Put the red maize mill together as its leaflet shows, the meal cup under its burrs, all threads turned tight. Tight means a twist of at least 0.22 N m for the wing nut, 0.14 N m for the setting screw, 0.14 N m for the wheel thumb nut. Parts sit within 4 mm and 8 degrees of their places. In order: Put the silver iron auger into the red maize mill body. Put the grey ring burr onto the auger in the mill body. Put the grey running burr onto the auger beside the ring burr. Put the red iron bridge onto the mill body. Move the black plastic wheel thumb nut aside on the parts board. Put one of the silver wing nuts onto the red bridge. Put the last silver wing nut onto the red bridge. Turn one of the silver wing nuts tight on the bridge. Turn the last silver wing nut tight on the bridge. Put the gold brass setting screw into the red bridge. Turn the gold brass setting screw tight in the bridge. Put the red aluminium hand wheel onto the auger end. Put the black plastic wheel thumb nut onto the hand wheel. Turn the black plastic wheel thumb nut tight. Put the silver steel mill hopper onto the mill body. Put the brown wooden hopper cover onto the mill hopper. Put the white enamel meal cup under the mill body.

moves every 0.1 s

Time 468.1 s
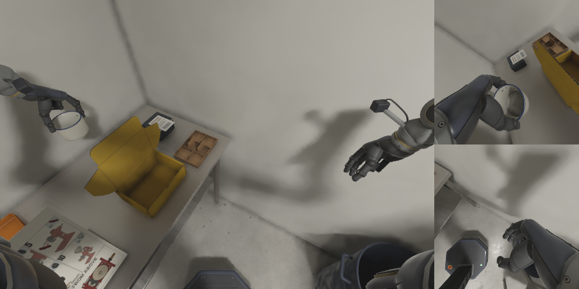C550 R598616320457580457539559571042t515518624i524575625m506576625r490540566l479539559e625579247 L379601363494598484468483407081t515499625i524403626m506403625r490458556l478458551e382575277 E500550

R492495496495493487500 L519459517500481500500
R493496496496495490500 L519459518500481500500
R496497497498497494500 L519460519500482500500
R499499498499499498500 L518461519500482500500
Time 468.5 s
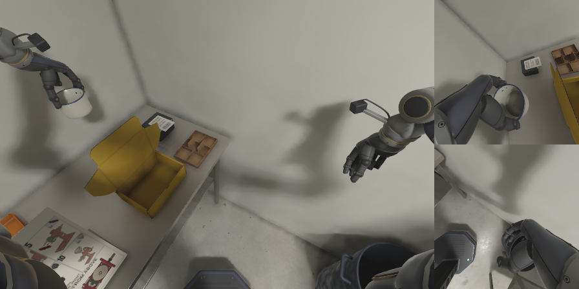C550 R596615318471582451542557571042t515518624i524575625m506576625r490540566l479539559e626573252 L387586371498598482492482402081t515499625i524403626m506403625r490458556l478458551e386565285 E500550

L516466517500484500500
L513474513500487500500
L508484507500492500500
L503493502
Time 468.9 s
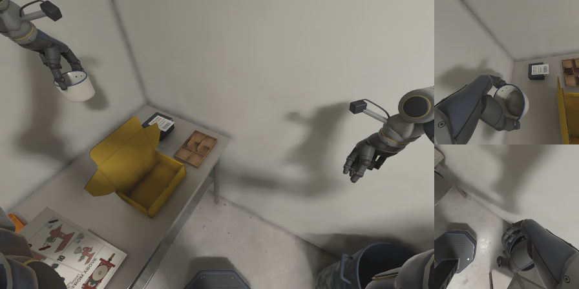C550 R596615318471582450542558570042t515518624i524575625m506576625r490540566l479539559e626573252 L392575377502598482511482402081t515499625i524403626m506403625r490458556l478458551e390556292 E500550

L500498499501500500500
L499500498t501460495m501520499r500499500
hold
hold
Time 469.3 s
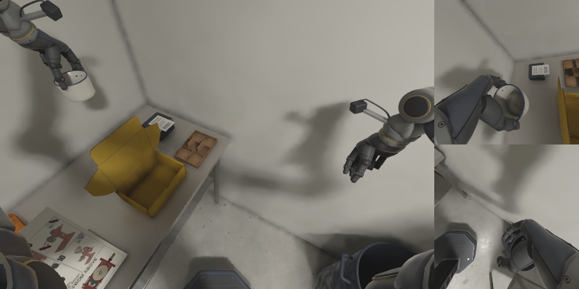C550 R596615318471582450542558570042t515518624i524575625m506576625r490540566l479539559e626573252 L392575377502598483511483402081t514499625i524403626m507403625r490457556l478458551e391556292 E500550

hold
R501501499
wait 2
R500499498
Lt503460495i497522501
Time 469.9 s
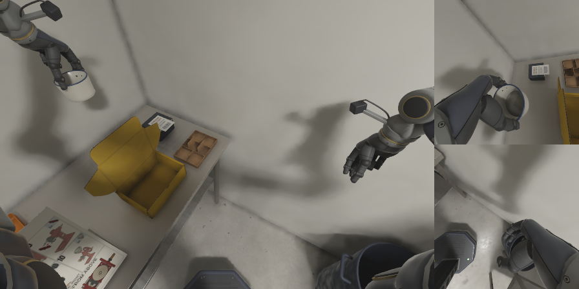C550 R597615318471582450542558570042t515518624i524575625m506576625r490540566l479539559e626573252 L392575377502598483511483402081t514499625i524403626m507403625r490457556l478458551e391556292 E500550

hold
B499501504
B497502511
B494503519
